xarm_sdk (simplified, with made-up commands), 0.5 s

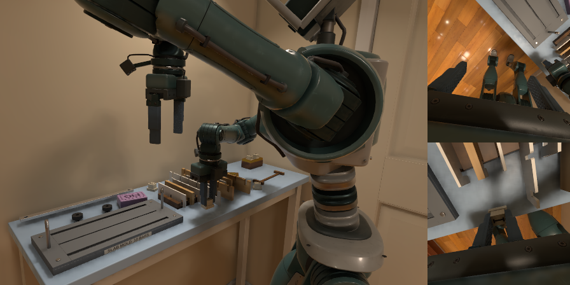R 309 -106 50, 1 0 -100, -57 -82 0, 23. L 340 137 300, 0 0 -100, 0 -100 0, 110. Base. Camera 97 696 414, 24 -95 -21, -97 -25 4
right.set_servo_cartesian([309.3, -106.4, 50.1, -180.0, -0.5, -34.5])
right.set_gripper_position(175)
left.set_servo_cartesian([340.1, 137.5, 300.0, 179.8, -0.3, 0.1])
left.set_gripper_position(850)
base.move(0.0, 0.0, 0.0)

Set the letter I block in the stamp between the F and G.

right.set_servo_cartesian([312.1, -177.2, 111.9, -181.8, -1.5, -19.3])
right.set_gripper_position(0)
left.set_servo_cartesian([340.0, 137.5, 300.1, 179.8, -0.3, 0.1])
